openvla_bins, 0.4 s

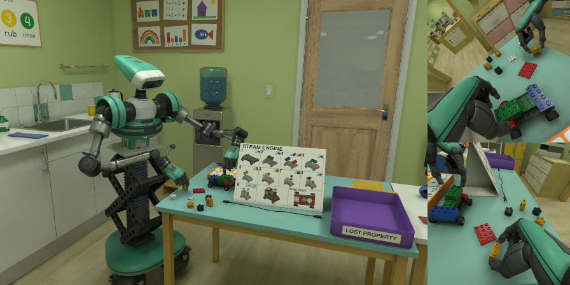R -155 219 1719, 31 78 55, 73 17 -66, 15, tips 15 26 124, 16 67 125, 6 45 62, -10 43 56, -22 42 51. L 74 153 1764, -8 96 27, 45 -20 87, 32, tips 15 -14 125, 15 -79 125, 6 -43 75, -10 -41 66, -21 -39 59. Base. Camera 655, 1 -97 -23

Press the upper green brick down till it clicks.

128 132 129 127 128 129 0 128 128 128 128 128 128 128 128 128 128 128 128 128 128 128 128 128 128 128 128 128 85 128 128 128 128 128 128 128 128 128 128 128 128 128 128 128 128 128 128
